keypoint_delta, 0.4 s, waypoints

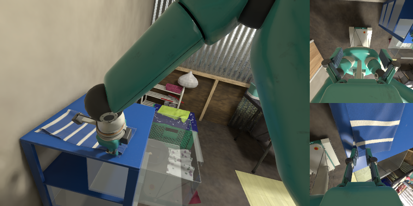R -59 351 323, 4 91 40, 17 -40 90, 24. L -156 45 -104, 0 100 0, 13 0 99, 96. Camera 1257, 9 47 88, 98 -19 0

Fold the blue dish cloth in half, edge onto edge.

R502474501491502489492507490 L500500500
